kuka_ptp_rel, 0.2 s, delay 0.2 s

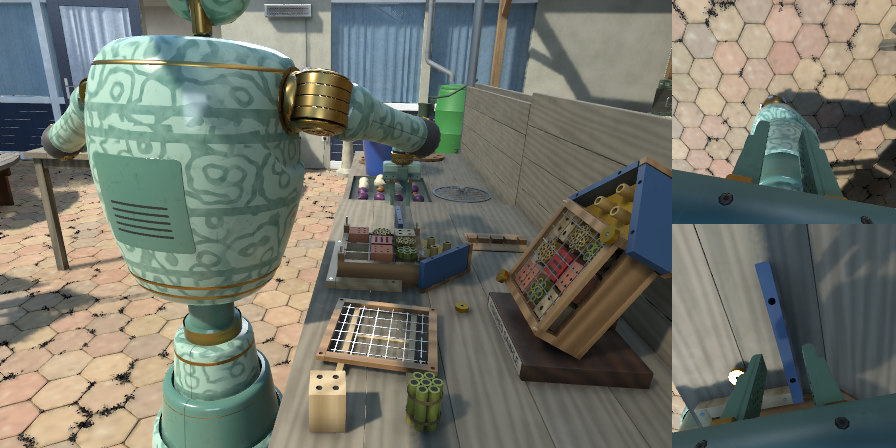R joints 75 31 -73 57 105 -104 42, 590 -282 113, -1 -1 -100, 27 -96 1, 36. L joints 25 63 -24 128 117 -130 -54, 343 330 161, 0 -1 -100, 54 -84 1, 29. Torso joints 383. Base. Camera -720 -554 514, 88 32 -34, 35 -94 1

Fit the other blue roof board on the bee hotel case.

R: PTP_REL {A1 -1.31, A2 -1.48, A3 0.13, A4 -3.08, A5 -1.81, A6 2.57, A7 -2.56}
